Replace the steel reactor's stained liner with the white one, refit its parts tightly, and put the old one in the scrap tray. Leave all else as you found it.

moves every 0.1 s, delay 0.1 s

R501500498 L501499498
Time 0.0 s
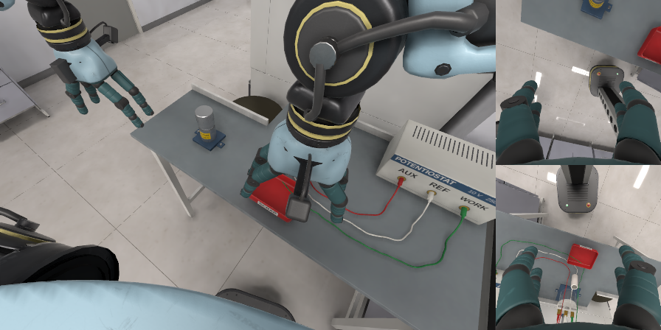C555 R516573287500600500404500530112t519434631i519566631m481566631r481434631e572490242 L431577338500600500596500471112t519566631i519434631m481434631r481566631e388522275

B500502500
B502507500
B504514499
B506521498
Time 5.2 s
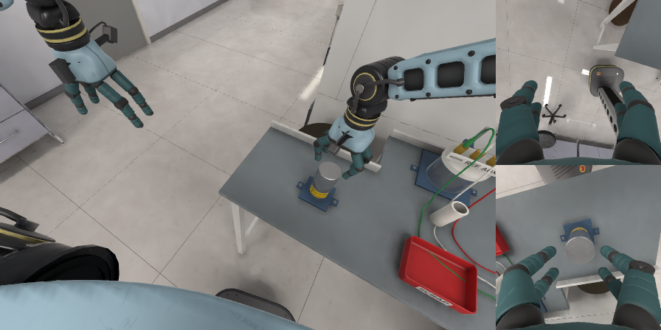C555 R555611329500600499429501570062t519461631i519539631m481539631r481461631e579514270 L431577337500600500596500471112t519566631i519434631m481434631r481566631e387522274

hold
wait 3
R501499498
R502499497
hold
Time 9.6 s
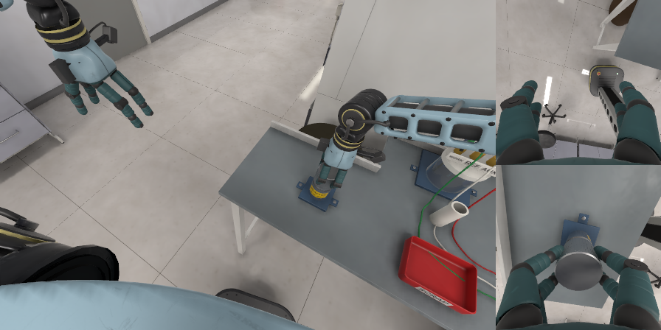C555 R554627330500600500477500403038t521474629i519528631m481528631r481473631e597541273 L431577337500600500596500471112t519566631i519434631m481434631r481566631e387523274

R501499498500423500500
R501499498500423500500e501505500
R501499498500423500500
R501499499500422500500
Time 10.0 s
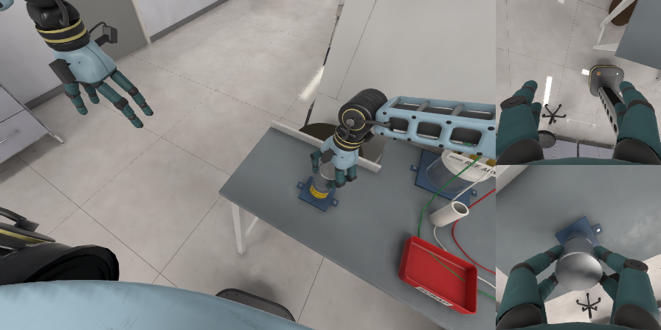C555 R554627330500600500556500417038t521474629i519528631m481528631r481473631e598544273 L431577337500600500596500471112t519566631i519434631m481434631r481566631e387523274

R501499499500422500500
R501499499500422500500
R501499499501423500500t497537481i501444458m501445458r501555458
R501499499500423501500e500502500
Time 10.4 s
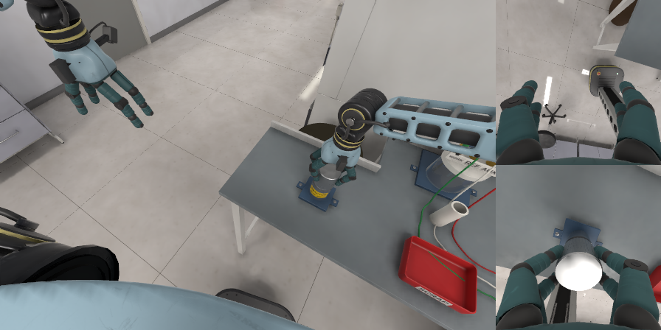C555 R555627330500600500599500486038t520474629i519528631m481528631r481473631e598545273 L431577337500600500596500471112t519566631i519434631m481434631r481566631e387522274

R501499499500423501500
R501499499500422500500i501445458m501445458r501555458
R501499499500422500500i501445458m501445458r501555458
R501499499500422500500i501445458m501445458r501555458
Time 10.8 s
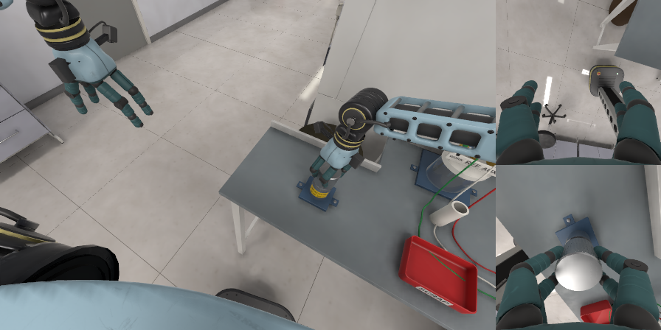C555 R555626330500600500577500563039t519474629i519528631m481528631r481473631e599546273 L431577337500600500596500471112t519566631i519434631m481434631r481566631e387522274

R501499499500422500500t499538481i501445458m501445458r501555458
R501499499500423501500i501445458m501445458r501555458
R501499499500426501500i501445458m501445458r501555458e501501499
R501499499500446501500i501445458m501445458r501555458
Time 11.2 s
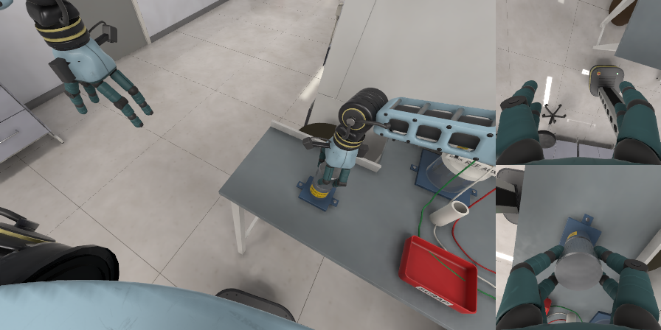C555 R555626330500600500505500600038t520474629i519528631m481528631r481473631e599548272 L431577337500600500596500471112t519566631i519434631m481434631r481566631e387522274

R500499499500468500500i501445458m501445458r501555458
Ri501445458m501445458r501555458
Ri502445458m502445458r502555458
Ri502445458m502445458r502555458
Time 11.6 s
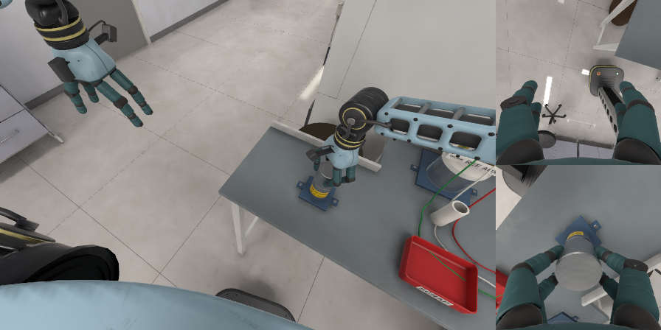C555 R555626330500600500469500595038t520474629i519528631m481528631r481473631e599547272 L431576337500600500596500471112t519566631i519434631m481434631r481566631e387522274

Ri502445458m502445458r502555458
Rt498530488i502453473m502453473r502547473
Rt499511498i501481495m501482495r501518495
R500500499t500499500i500501500m500501500r500499500
R500501499t500497500i500503500m500503500r500497500
R500502499500504500500t500496500i500505500m500504500r500496500
R501502499500522500500t499494500i500506500m500506500r500494500
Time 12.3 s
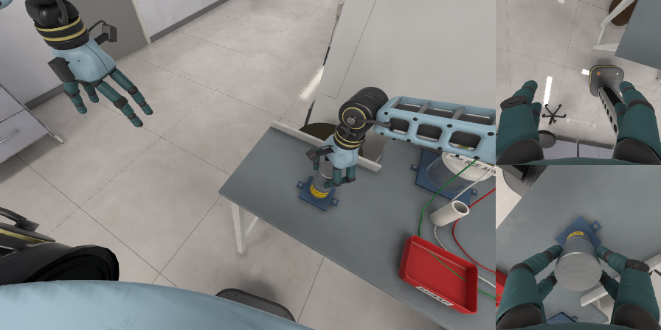C555 R554626330500600500469500595046t521470630i519532631m481532631r481468631e599547272 L431577337500600500596500471112t519566631i519434631m481434631r481566631e387522274

R501501498500544500500t499493501m500506500r500494500
R501500498500561500500t498495501i500503500m500503500r500496500
R501499498501570500500t499498501r500499500
R500499498501574500500
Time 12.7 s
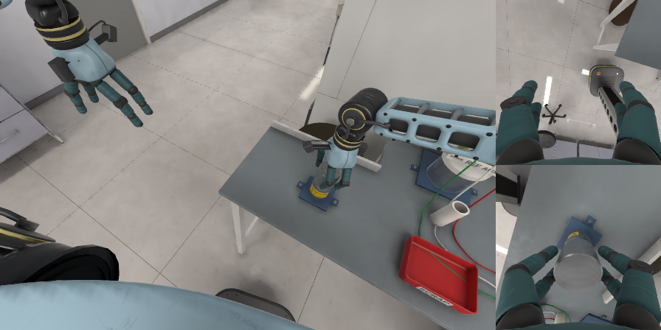C555 R554627330500600500512500599056t519463631i519536631m481536631r481464631e599547272 L431577337500600500596500471112t519566631i519434631m481434631r481566631e387522274

R500499499501575500500
R500499499500575500500e497496502
R501500499500575500500
R501500499500575500500
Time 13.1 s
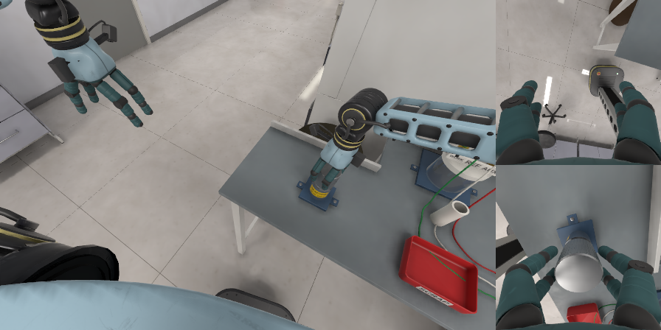C555 R554627330500600500579500561056t519464631i519536631m481536631r481464631e599547272 L431577337500600500596500471112t519566631i519434631m481434631r481566631e387522274

R501500498500575500500
R501499498500575500500e497495502
R501499498500575500500
R500499499500575500500
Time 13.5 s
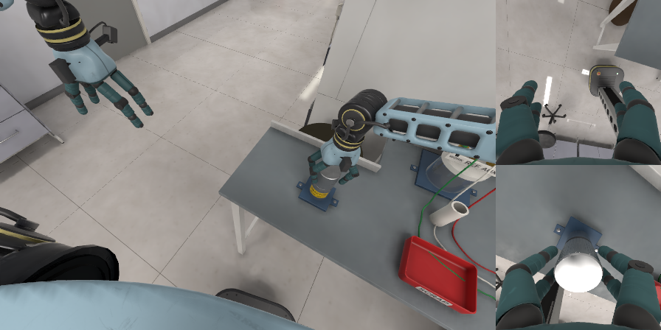C555 R554627330500600500599500485056t519464631i519536631m481536631r481464631e599546273 L431577337500600500596500471112t519566631i519434631m481434631r481566631e387523274

R501500499500575500500
R501499499500575500500
R501499499500575500500e496493502
R500499498500575499500
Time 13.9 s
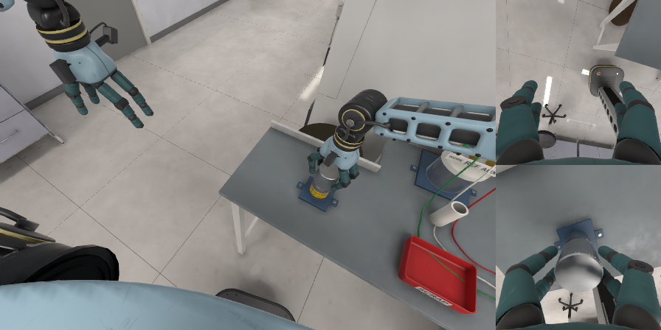C555 R555627330499600500558500419056t519464631i519536631m481536631r481464631e598545273 L431577337500600500596500471112t519566631i519434631m481434631r481566631e387523274

R500499498500575499500
R500500498500575499500
R501500499500575500500
R501500499500575500500
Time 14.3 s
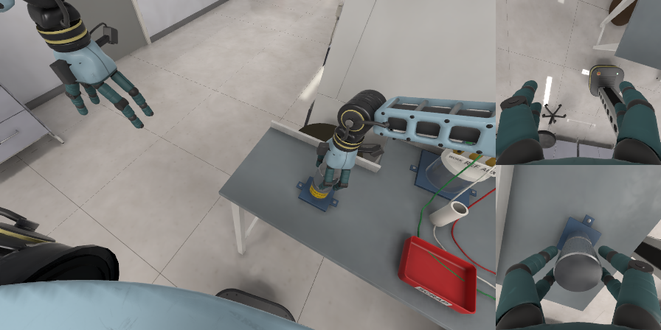C555 R554627330500600500482500402056t519464631i519536631m481536631r481464631e597542273 L431577337500600500596500471112t519566631i519434631m481434631r481566631e387523274

R501499499500575500500e495494502
R501499498500575500500
R500499499500575500500
R500499499500575500500
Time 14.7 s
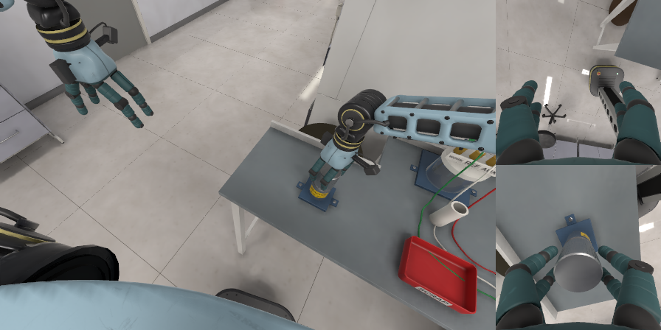C555 R554627330500600500416500445056t519464631i519536631m481536631r481464631e596540274 L431577337500600500596500471112t519566631i519434631m481434631r481566631e387522274

R500500499500575500500e493490502
R501500498500575500500
R501499499500571500500
R501499498500553500500
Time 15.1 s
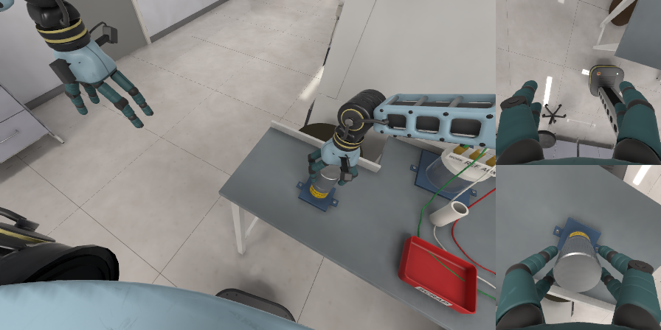C555 R554627330500600500405500531056t519464631i519536631m481536631r481464631e594536274 L431577337500600500596500471112t519566631i519434631m481434631r481566631e387523274

R501499499
hold
hold
hold
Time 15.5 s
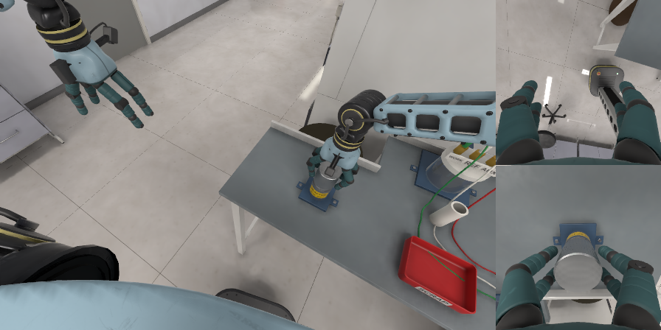C555 R555627330500600500416500555056t519464631i519536631m481536631r481464631e593536274 L431577337500600500596500471112t519566631i519434631m481434631r481566631e387523274

hold
Rt500506500i500494500m500494500r500506500
Rt500504500
Rt500519496i500472493m500472493r500528493
Rt500505500i500495500m500495500r500505500
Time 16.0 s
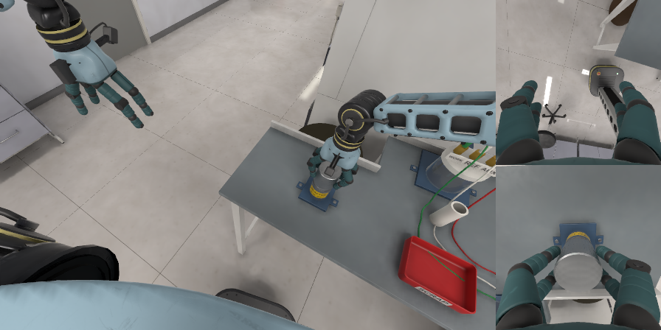C555 R555627330500600500417500555047t519468631i519531631m481531631r481469631e593536274 L431577337500600500596500471112t519566631i519434631m481434631r481566631e387523274

Rt500504499i500493499m500493499r500507499
Rt499521494i500468488m500468488r500533488
Rt499536483i500449469m500449469r500552469
Rt500541477i500444457m500444457r500557457
R500499498500497500500t500540478
R500499498500478500500t499539479m500445458
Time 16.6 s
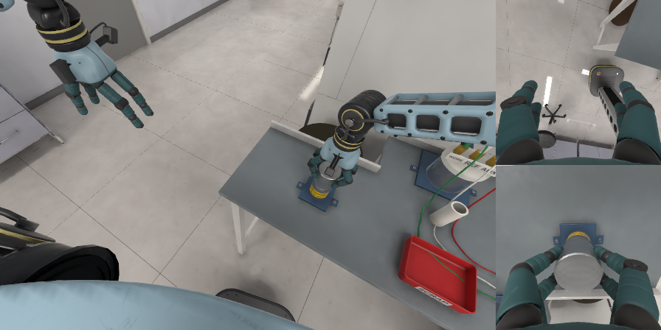C555 R554627330500600500417500555038t520473629i519528631m481527630r481473631e593536274 L431577337500600500596500471112t519566631i519434631m481434631r481566631e387523274

R500499498500455500500i500444457
R500499498500436500500
R500499498500427500500
R500499499500424500500
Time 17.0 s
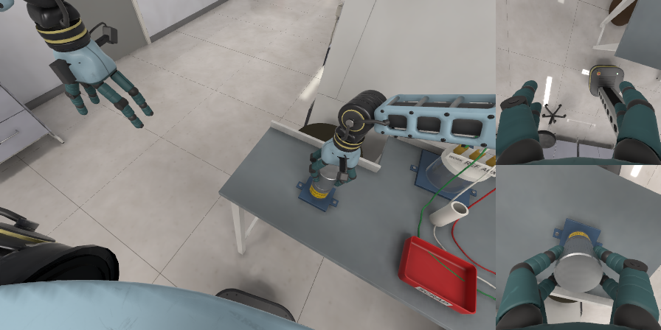C555 R554627330500600500401499513038t520474629i519528630m481527630r481473631e594537274 L431577337500600500596500471112t519566631i519434631m481434631r481566631e387523274

R500499499500423500500
R500499499500423500500
R500499498500423500500e502507500
R500499498500423500500
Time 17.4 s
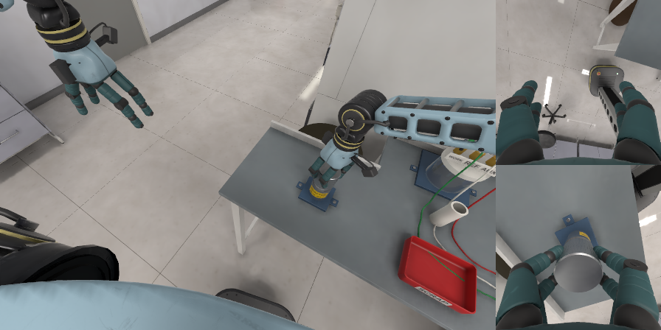C555 R554627330499600500423499436038t520474629i519528631m481527630r481473631e596540274 L431577337500600500596500471112t519566631i519434631m481434631r481566631e387523274

R500499498501423500500
R500499499501423500500
R500499499501423500500
R500499499500423500500
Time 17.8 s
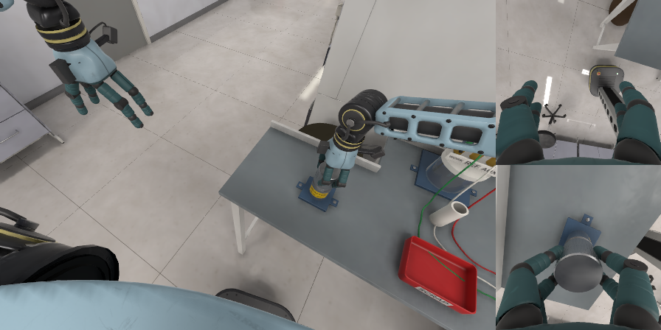C555 R554627330499600500494500400038t520474629i519528631m481527630r481473631e597542273 L431577337500600500596500471112t519566631i519434631m481434631r481566631e387523274

R500499499500422500500
R500499499501422500500e501504500
R501499499501422500500
R501499499501423500500
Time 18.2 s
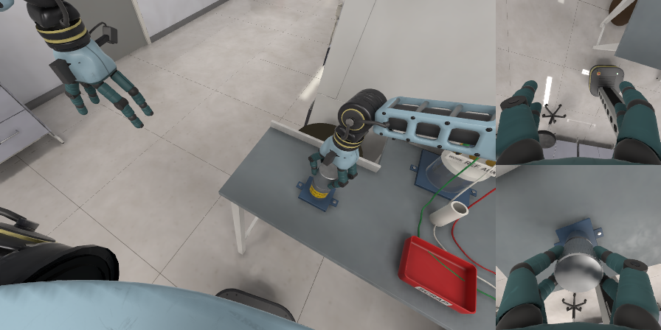C555 R554627330500600500577500436038t520474629i519528631m481527630r481473631e598545273 L431577337500600500596500471112t519566631i519434631m481434631r481566631e387523274

R501499499500423500500
R501499499500423500500t498538480m501445458r501555457
R500499499500423501500
R500499499500423501500e501502499
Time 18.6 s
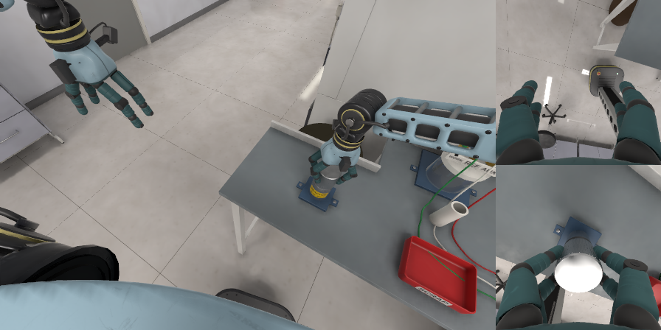C555 R555627330500600500600500503038t520474629i519528630m481527630r481473631e599546273 L431577337500600500596500471112t519566631i519434631m481434631r481566631e387523274

R500499499500423501500
R500499499500423500500
R500499499500422500500
R500499499500422500500
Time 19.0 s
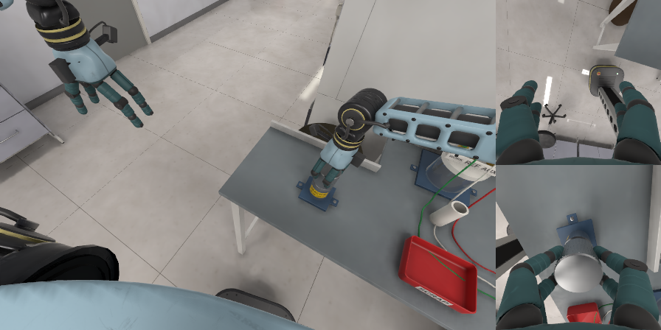C555 R554627330500600500557500582038t520474629i519528630m481528630r481473631e599547273 L431577337500600500596500471112t519566631i519434631m481434631r481566631e387522274

R500499499500422501500
R501499499500423501500
R500499499500427501500e500501500
R500499499500446500500
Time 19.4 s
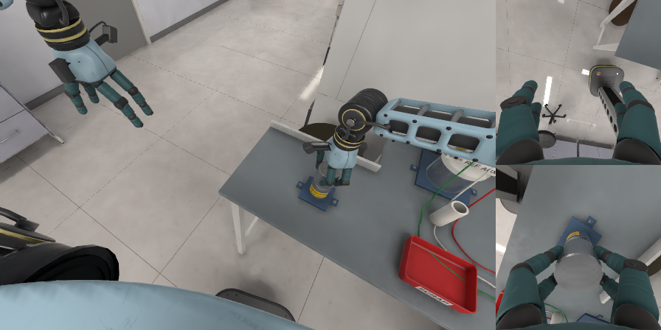C555 R554627330500600501479499598038t520474629i519528630m481527630r481473631e600548272 L431577337500600500596500471112t519566631i519434631m481434631r481566631e387522274

R500499499500468500500
hold
hold
hold
